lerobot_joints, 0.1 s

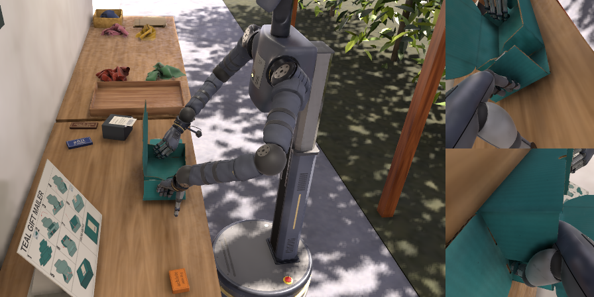R joints 21 42 -63 97 18 -18 -33, 497 -123 20, 70 -5 -71, 8 100 1, 0, tips 13 41 123, 20 54 125, 4 53 125, -13 51 122, -27 50 109. L joints 46 59 -81 92 99 -32 -70, 474 251 45, 20 3 -98, -18 98 -1, 96, tips 15 12 123, 21 -103 125, 4 -107 125, -12 -107 122, -28 -104 102. Torso joints 809. Base. Camera 565 1479 1062, -18 -83 -53, -98 19 5
{"right_j1.pos": 21.0, "right_j2.pos": 42.5, "right_j3.pos": -62.7, "right_j4.pos": 97.0, "right_j5.pos": 17.8, "right_j6.pos": -17.6, "right_j7.pos": -33.1, "right_grip.pos": 0, "right_thumb_x.pos": 13.3, "right_thumb_y.pos": 41.1, "right_thumb_z.pos": 123.4, "right_index_x.pos": 20.5, "right_index_y.pos": 54.5, "right_index_z.pos": 125.3, "right_middle_x.pos": 3.8, "right_middle_y.pos": 52.6, "right_middle_z.pos": 125.1, "right_ring_x.pos": -12.6, "right_ring_y.pos": 50.9, "right_ring_z.pos": 121.6, "right_little_x.pos": -27.3, "right_little_y.pos": 50.4, "right_little_z.pos": 109.4, "left_j1.pos": 46.4, "left_j2.pos": 59.5, "left_j3.pos": -81.1, "left_j4.pos": 92.5, "left_j5.pos": 98.7, "left_j6.pos": -31.6, "left_j7.pos": -70.1, "left_grip.pos": 100, "left_thumb_x.pos": 15.1, "left_thumb_y.pos": 11.9, "left_thumb_z.pos": 123.0, "left_index_x.pos": 20.6, "left_index_y.pos": -102.9, "left_index_z.pos": 125.1, "left_middle_x.pos": 4.4, "left_middle_y.pos": -107.2, "left_middle_z.pos": 125.1, "left_ring_x.pos": -12.5, "left_ring_y.pos": -106.8, "left_ring_z.pos": 121.6, "left_little_x.pos": -28.4, "left_little_y.pos": -104.2, "left_little_z.pos": 101.7, "t1.pos": 809.4, "forward.pos": 0.0, "left.pos": 0.0, "turn_left.pos": 0.0}

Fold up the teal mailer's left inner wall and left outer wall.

{"right_j1.pos": 20.4, "right_j2.pos": 41.7, "right_j3.pos": -62.8, "right_j4.pos": 94.6, "right_j5.pos": 17.1, "right_j6.pos": -16.5, "right_j7.pos": -33.4, "right_grip.pos": 0, "right_thumb_x.pos": 16.7, "right_thumb_y.pos": 58.8, "right_thumb_z.pos": 116.5, "right_index_x.pos": 20.3, "right_index_y.pos": 44.7, "right_index_z.pos": 121.1, "right_middle_x.pos": 4.6, "right_middle_y.pos": 48.4, "right_middle_z.pos": 122.7, "right_ring_x.pos": -11.7, "right_ring_y.pos": 48.6, "right_ring_z.pos": 120.4, "right_little_x.pos": -26.8, "right_little_y.pos": 49.8, "right_little_z.pos": 109.2, "left_j1.pos": 47.0, "left_j2.pos": 59.1, "left_j3.pos": -79.0, "left_j4.pos": 92.5, "left_j5.pos": 103.8, "left_j6.pos": -35.3, "left_j7.pos": -71.8, "left_grip.pos": 100, "left_thumb_x.pos": 15.1, "left_thumb_y.pos": 11.4, "left_thumb_z.pos": 123.0, "left_index_x.pos": 21.6, "left_index_y.pos": -106.9, "left_index_z.pos": 123.1, "left_middle_x.pos": 4.7, "left_middle_y.pos": -108.7, "left_middle_z.pos": 124.7, "left_ring_x.pos": -12.6, "left_ring_y.pos": -106.9, "left_ring_z.pos": 121.5, "left_little_x.pos": -28.5, "left_little_y.pos": -104.2, "left_little_z.pos": 101.7, "t1.pos": 808.6, "forward.pos": 0.0, "left.pos": 0.0, "turn_left.pos": 0.0}
